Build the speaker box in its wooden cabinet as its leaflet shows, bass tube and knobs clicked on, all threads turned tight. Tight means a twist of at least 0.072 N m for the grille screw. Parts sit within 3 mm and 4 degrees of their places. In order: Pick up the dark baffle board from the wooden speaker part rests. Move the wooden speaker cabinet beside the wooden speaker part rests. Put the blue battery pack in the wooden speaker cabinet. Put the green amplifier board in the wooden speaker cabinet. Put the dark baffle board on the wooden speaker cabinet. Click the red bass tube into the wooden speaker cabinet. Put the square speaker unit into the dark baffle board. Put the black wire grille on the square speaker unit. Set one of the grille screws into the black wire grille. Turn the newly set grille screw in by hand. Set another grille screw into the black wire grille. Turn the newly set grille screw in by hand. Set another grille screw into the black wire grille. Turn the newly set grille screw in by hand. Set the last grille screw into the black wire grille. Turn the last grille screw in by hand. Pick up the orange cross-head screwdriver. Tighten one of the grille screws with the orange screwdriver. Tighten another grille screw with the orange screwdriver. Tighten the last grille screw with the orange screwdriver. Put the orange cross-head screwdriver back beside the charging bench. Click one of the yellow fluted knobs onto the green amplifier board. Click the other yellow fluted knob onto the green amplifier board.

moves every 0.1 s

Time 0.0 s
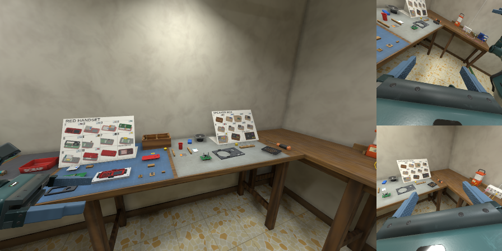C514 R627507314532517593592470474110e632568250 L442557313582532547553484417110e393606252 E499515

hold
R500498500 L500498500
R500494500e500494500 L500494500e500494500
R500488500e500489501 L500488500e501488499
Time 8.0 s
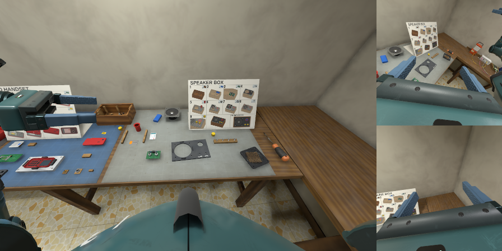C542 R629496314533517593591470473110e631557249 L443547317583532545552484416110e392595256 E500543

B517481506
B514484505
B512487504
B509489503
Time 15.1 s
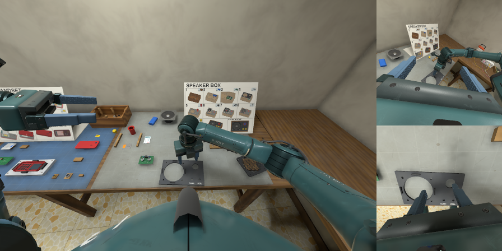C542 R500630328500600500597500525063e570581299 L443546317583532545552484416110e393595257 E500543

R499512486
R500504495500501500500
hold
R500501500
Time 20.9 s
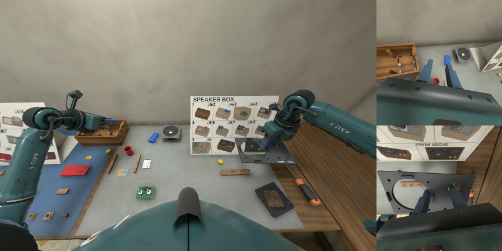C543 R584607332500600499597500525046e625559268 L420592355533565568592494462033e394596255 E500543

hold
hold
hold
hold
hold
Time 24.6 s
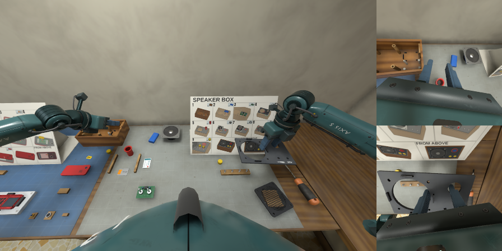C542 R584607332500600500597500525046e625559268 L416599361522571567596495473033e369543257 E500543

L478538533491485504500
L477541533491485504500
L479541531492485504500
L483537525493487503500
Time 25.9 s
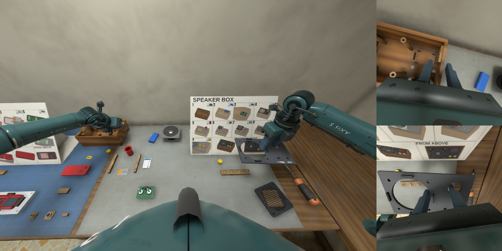C542 R584607332500600500597500525046e625559268 L406624379499582557600499502033e382551281 E500543

L503517511
L501517512
L500516512
L500515510
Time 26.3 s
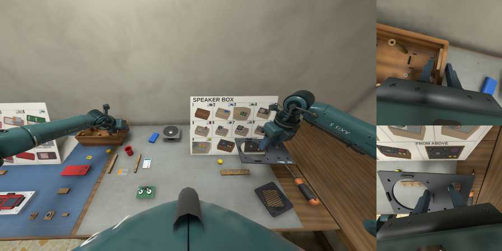C542 R584607332500600500597500525046e625559268 L406631384499582557600500501033e387555286 E500543

L500509506
hold
hold
hold
hold
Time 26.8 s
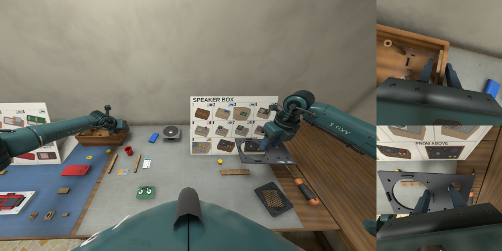C542 R584607332500600500597500525046e625559268 L406632385499582557600500501033e388557287 E500543

L500500500500500500468
hold
hold
hold
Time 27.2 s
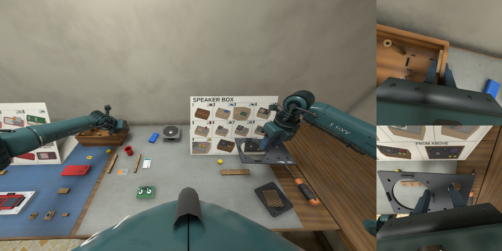C542 R584607332500600500597500525046e625559268 L406632385499582557600501501015e388557287 E500543

hold
hold
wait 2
L501484500
L504467498
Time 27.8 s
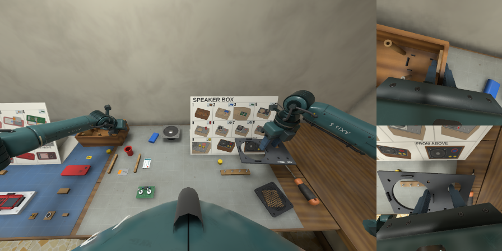C543 R584607331500600499597500525046e625559268 L407631385500583556600499501015e388556287 E500543

L511453494
L522450489
L531454485e491479493
L536461482e495482497
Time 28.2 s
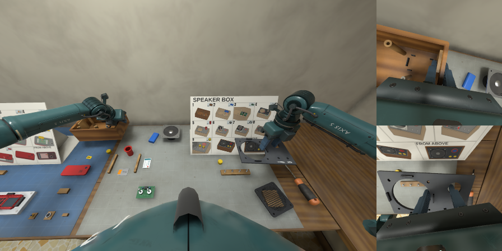C542 R584607332500600499597500525046e625559268 L415612381500582557600499502015e383548283 E500543

L539468480e498488499
L543471479e500490501
L545476477e504492506
L547479477e507494509
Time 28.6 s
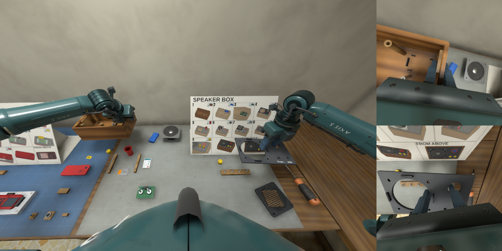C542 R584607332500600499597500525046e625559268 L432601371500582557600499502015e383544284 E500543

L547482476e510493513
L547484476
L547488475
L549488475
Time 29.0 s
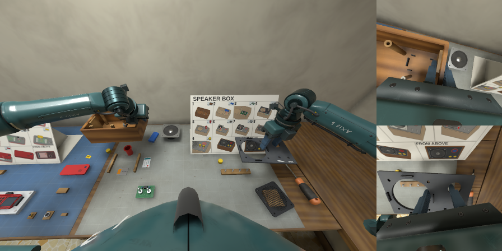C543 R584606331500600499597500525046e625559268 L452594361500582557600498502015e388541289 E500543

L549491474500502502500
L548494475
L548496475
L548498475e537497525
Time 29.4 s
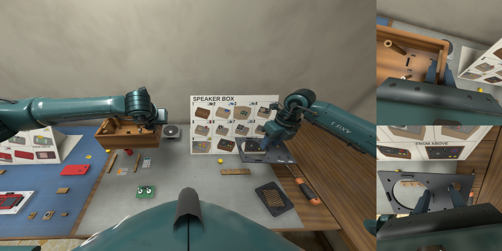C542 R584606332500600499597500525046e625559268 L472592350501582557600498501015e399541299 E500543

L548500475
L548502474
L547505474
L546506475
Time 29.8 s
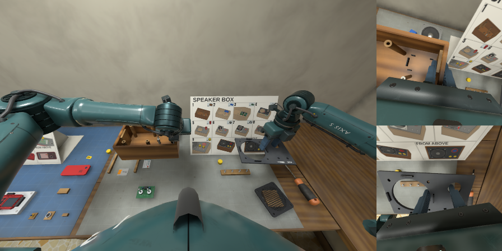C542 R584607331500600499597500525046e625559268 L493594339501582557600498501015e417544308 E500543

L546510476
L545514476
L543519477e550510506
L541524478
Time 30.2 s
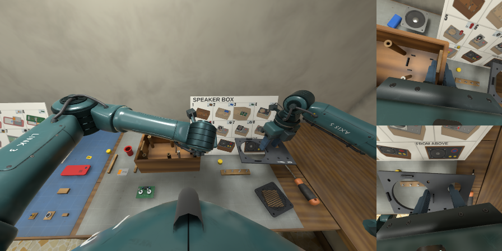C542 R584607332500600500597500525046e625559268 L512601329501582557600498501015e438549312 E500543

L536530480
L529536483
L519536488
L509533494
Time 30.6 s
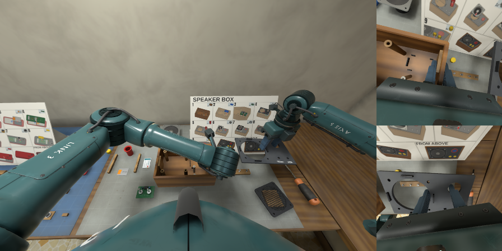C542 R584607332500600500597500525046e625559268 L525615322502582558600497501015e452558310 E500543

L502531497
L499528499
L499523499
L499518499
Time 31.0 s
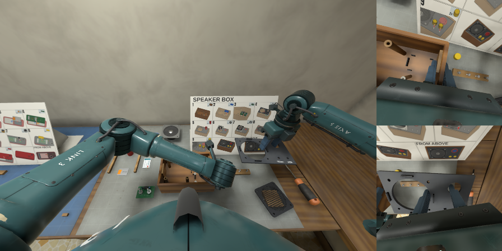C542 R584607332500600500597500525046e625559268 L526628322502582558600497500015e454564308 E500543

L499515499
L499512499
L500507499
L499506499
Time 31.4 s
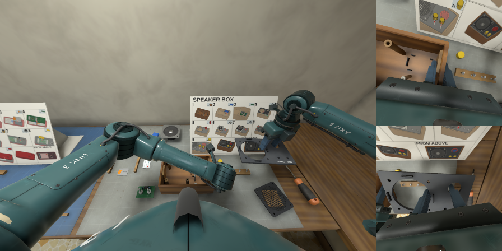C542 R584607332500600500597500525046e625559268 L526632322500582558600500501015e456567307 E500543

hold
hold
L499507500500500499513
hold
hold
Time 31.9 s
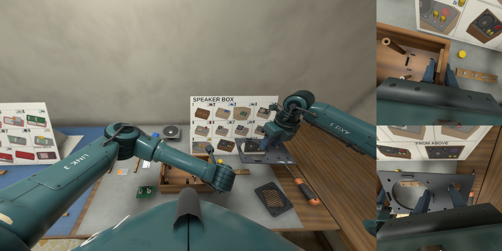C542 R584607332500600500597500525046e625559268 L526633322500582558600500501027e455567307 E500543

hold
L500500499
hold
hold
hold
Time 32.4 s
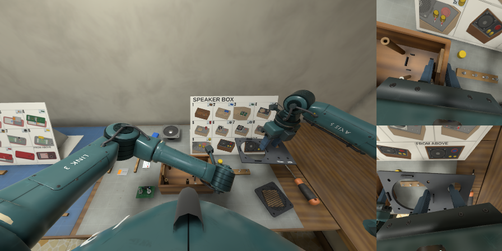C542 R584607332500600500597500525046e625559268 L526633322500582558600499501028e455567307 E500543

L500489494
L500477488
L500465483499501500500e501484505
L496460483498501501524e497479507
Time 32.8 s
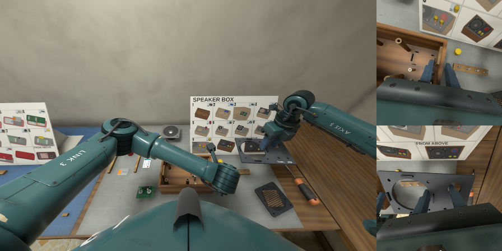C542 R584607332500600500597500525046e625560268 L526623316501582557600499500028e455564308 E500543

L482465498496502501500
L467476516494503500500
L458486528493504500500
L456493531493504500500
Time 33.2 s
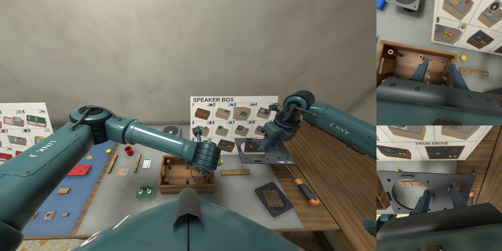C542 R584607332500600500597500525046e625559268 L512613323503587550600499495052e440556311 E500543

L456497532493504501500
L456500533494504501500
L457502534494503500500
L457503534495503500500
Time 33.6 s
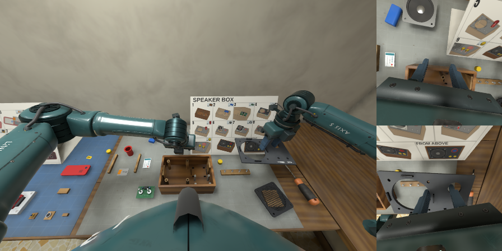C542 R584607332500600500597500525046e625559268 L493614338505591541599499490052e419552308 E500543

L457504533495503501500e468491488
L457506533495503501500e472492488
L457508534495503501500e477494489
L457509534495503501500e482499490
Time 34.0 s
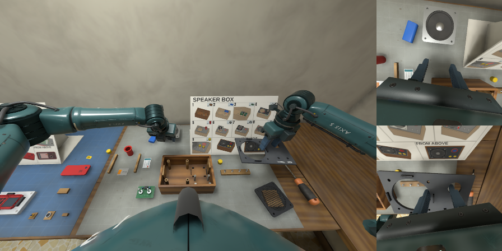C542 R584607332500600500597500525046e625559268 L475616353505594534599500485052e406549303 E500543

L458510534494504501500e487501492
L458513533494504501500e493503495
L460516533495503501500
L462519531495503501500
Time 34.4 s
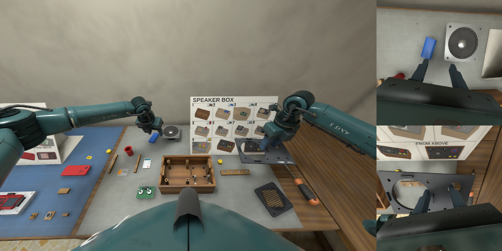C542 R584607332500600500597500525046e625560268 L457623367505597525598500480052e403550301 E500543

L471522524495504501500
L481521517496503501500
L492514508498502501500
hold
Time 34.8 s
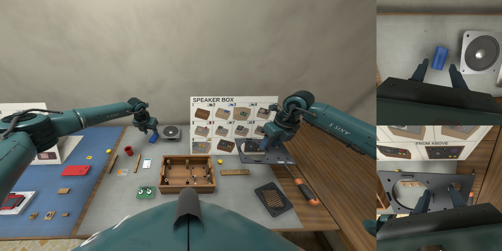C542 R584607332500600500597500525046e625560268 L450630373505598520597500476052e407554302 E500543

L500501500
hold
L500502500
L502508502500503500500
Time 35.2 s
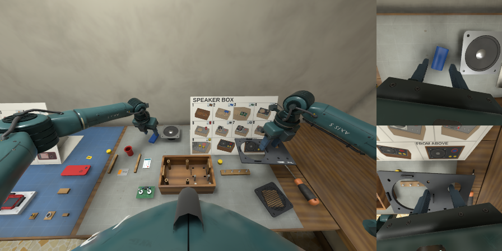C542 R584607332500600500597500525046e625560268 L450631373505598520597500476052e407555302 E500543

L503515504500505501500
L502519505501504501500
L501519504501502500500
L500519504
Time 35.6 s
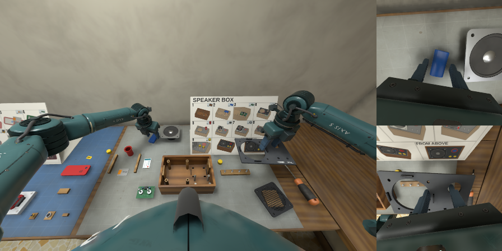C542 R584607332500600500597500525046e625560268 L451639375506598520596501471052e411559303 E500543

L501517504
L501511502
hold
hold
hold
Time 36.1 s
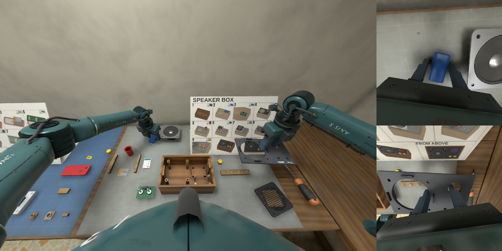C542 R584607332500600500597500525046e625560268 L451642376506598520596501471052e413561303 E500543

hold
L500500500500500500460
L500500500500500500460
L500500500500500500460
L501500500500500500460
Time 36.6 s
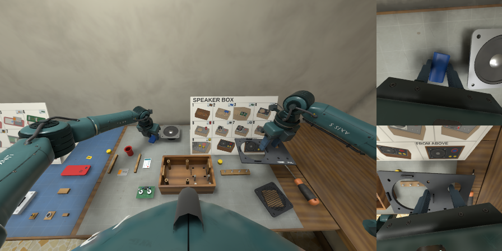C542 R584607332500600500597500525046e625560268 L451642376505598520596501471037e413561303 E500543

hold
hold
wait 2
L500484500500501500500
L501467499500503500500
